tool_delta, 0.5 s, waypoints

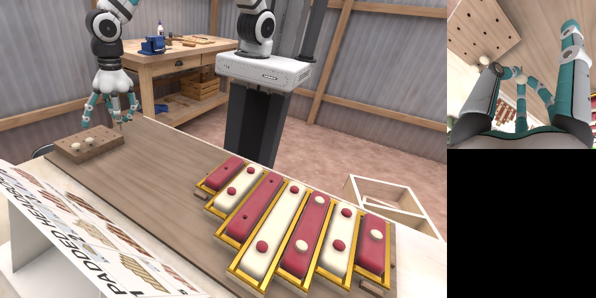R -298 329 653, 0 100 0, 84 0 -54, 20, tips 0 -18 146, 94 -30 144, 10 14 146, -11 14 146, -89 -29 145. Base. Camera 474, 5 54 84, 100 -9 0

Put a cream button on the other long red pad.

R484699500499500500485t500509495i501500500m496493496r503494497l500500500 B500500500
